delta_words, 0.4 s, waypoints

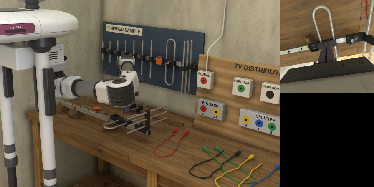R -52 544 1640, 0 100 0, 75 1 -66, 3. Base. Camera 665, 1 27 96, 100 -3 0

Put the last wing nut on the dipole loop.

R right 1 down 4 near 3 tipaway 0 close 3 B500500500
